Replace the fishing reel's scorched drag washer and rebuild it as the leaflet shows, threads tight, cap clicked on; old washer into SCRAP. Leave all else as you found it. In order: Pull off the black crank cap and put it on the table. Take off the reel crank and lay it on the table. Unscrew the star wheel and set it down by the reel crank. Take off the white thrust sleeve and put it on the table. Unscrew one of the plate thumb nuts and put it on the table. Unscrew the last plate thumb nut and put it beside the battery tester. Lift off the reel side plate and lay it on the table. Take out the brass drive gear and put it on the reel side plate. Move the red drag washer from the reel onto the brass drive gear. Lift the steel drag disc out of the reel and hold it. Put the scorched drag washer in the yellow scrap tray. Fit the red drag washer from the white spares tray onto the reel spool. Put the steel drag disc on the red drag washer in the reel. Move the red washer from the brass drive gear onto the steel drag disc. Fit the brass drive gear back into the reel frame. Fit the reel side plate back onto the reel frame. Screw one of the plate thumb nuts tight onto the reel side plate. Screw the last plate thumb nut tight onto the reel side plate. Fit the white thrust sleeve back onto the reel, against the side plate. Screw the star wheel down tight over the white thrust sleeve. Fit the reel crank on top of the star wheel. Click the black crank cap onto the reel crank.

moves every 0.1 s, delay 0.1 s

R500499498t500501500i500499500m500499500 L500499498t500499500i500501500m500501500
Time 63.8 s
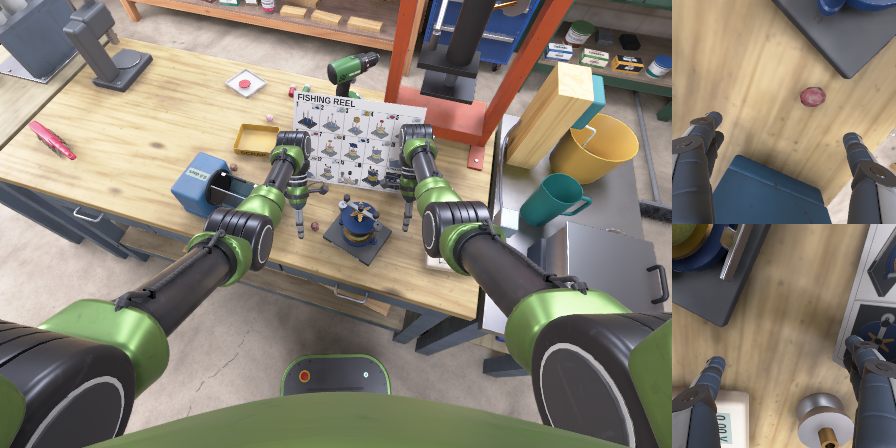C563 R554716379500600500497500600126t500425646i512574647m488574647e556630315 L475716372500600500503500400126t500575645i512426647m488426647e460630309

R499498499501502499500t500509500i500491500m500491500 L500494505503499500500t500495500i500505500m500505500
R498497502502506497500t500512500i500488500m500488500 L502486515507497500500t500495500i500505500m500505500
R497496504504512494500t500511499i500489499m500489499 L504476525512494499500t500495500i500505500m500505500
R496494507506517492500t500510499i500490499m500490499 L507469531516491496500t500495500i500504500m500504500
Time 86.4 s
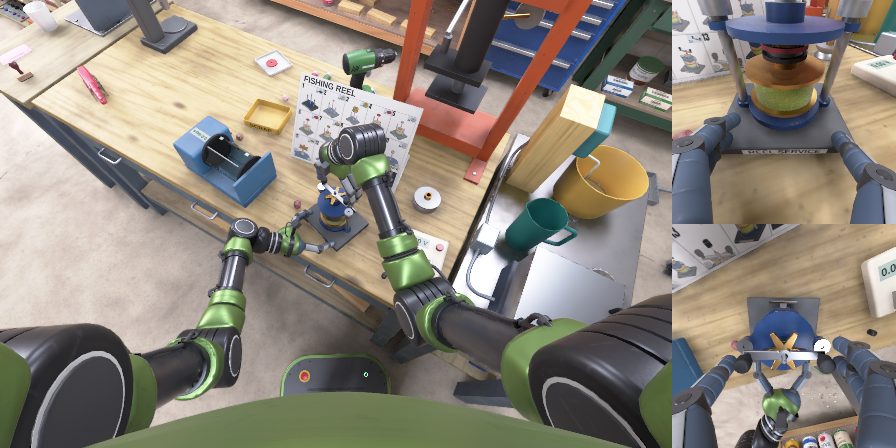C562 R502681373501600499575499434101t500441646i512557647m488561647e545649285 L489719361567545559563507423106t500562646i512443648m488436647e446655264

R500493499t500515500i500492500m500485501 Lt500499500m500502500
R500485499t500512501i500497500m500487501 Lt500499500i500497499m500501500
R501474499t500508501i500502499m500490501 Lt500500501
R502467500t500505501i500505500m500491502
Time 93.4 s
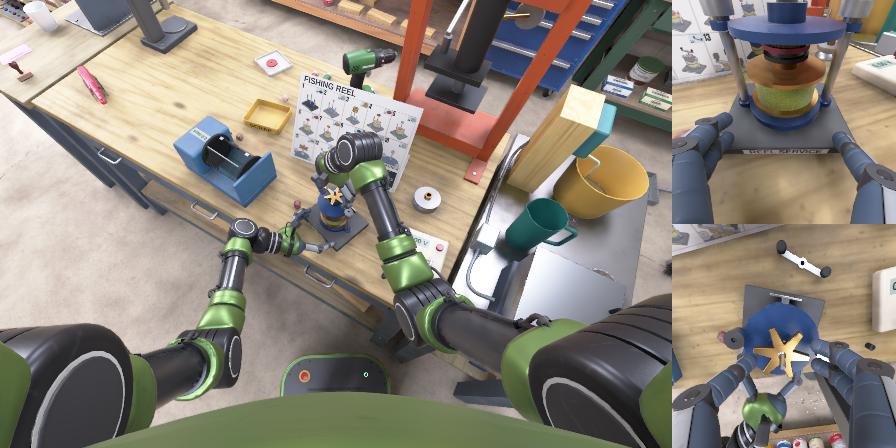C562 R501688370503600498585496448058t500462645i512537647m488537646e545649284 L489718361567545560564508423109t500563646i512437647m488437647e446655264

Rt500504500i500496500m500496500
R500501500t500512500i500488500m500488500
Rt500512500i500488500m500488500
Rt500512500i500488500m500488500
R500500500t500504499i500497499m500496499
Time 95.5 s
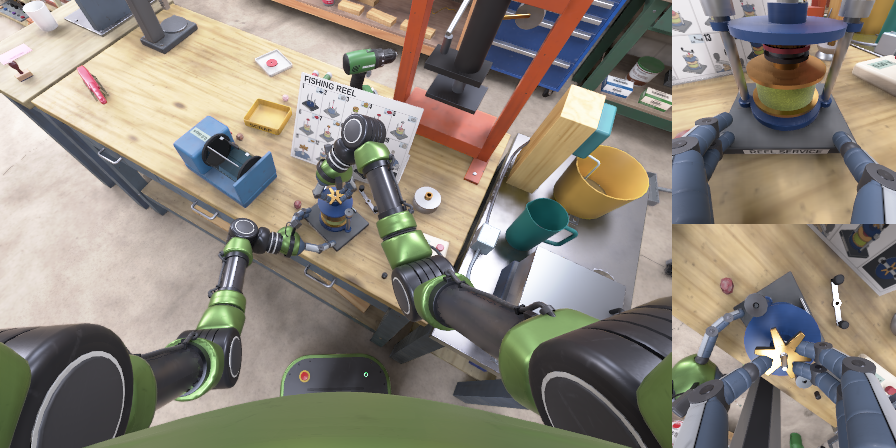C562 R502688370503600502595496532021t500480644i512520645m488515644e544645294 L489718361567545560564508423109t500563646i512437647m488437647e447655264

hold
R503499501t500523490i500480492m500491497
R505499502t500508497i500493498m500497499
R509499503t500499500i500501500m500501500
R512499504t500499500i500502500m500502500
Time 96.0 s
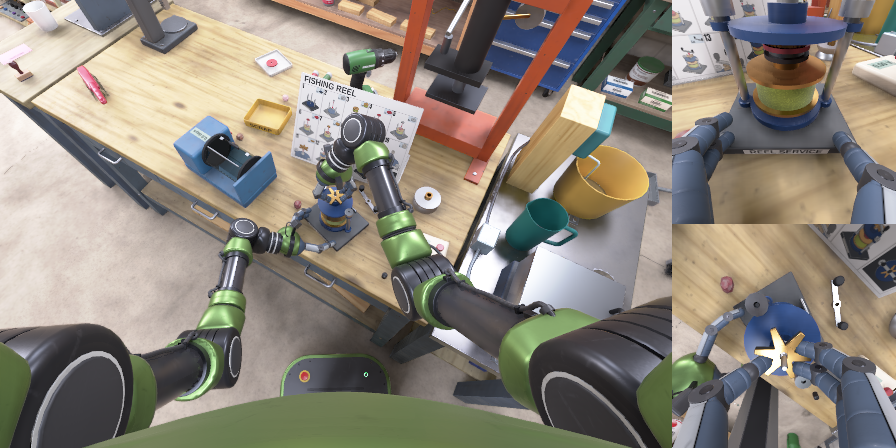C562 R502688370504600502594496533023t500478644i512520645m488515644e544644294 L489718361567545560564508423109t500563646i512437647m488437647e447655264

Rt500499499i500504500m500504500
R508500503t500501499i500505500m500505500
Rt500493500i500513501m500519502
Rt500486500i500518501m500530502
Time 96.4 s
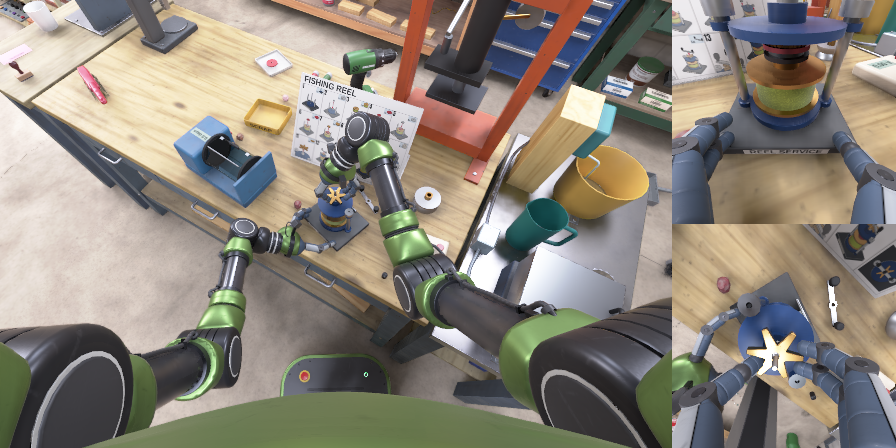C562 R504688371503600502594496533035t500469645i512523645m488518644e545644295 L489718361567545560564508423109t500563646i512437647m488437647e447655264

Rt500484500m500529501
Rt500486500i500509501m500512501
Rt500495500i500504500m500500501
R501500500t500503500i500502500
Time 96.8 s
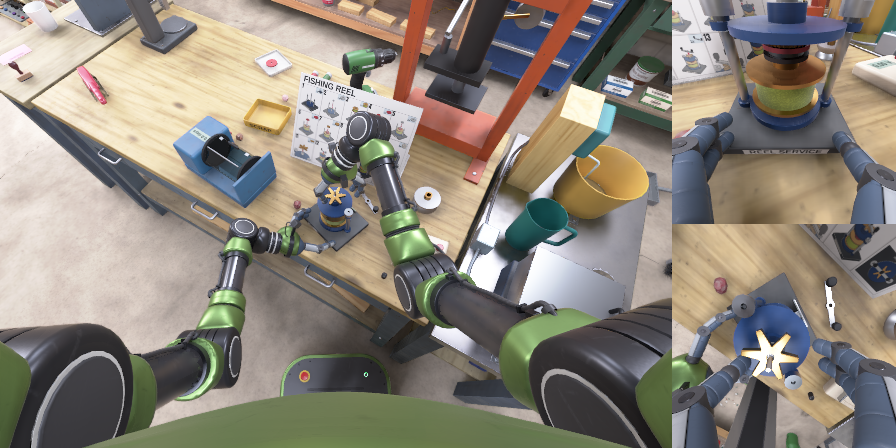C562 R505688371503600502595496532073t500453645i512540646m488546646e544644295 L488718361567545560564508423109t500563646i512437647m488437647e446655264

R503500500499500502500m500497500
R505500501499500504500
R506500499
R506500496499500502500t500501500
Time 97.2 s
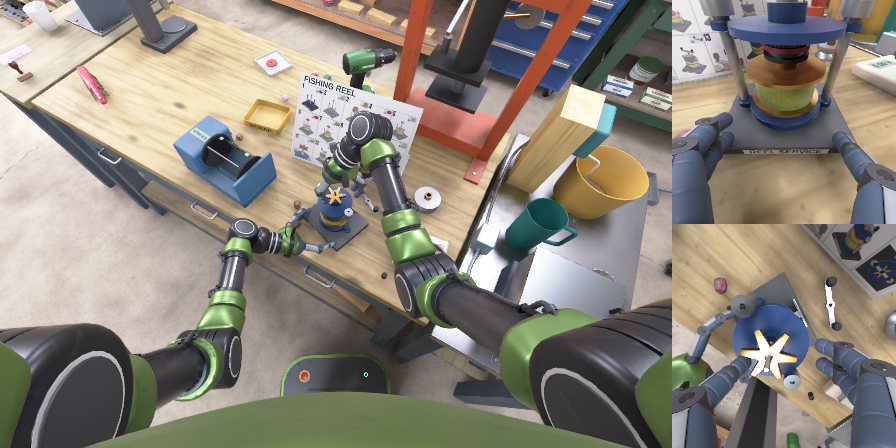C562 R506688372501600501595499532070t500455645i512542646m488542647e546644295 L489718361567545560564508423109t500563646i512437647m488437647e446655264

R509500490
R515500486499501500500
R528500489t500501501
R537500499500502500500t500502501
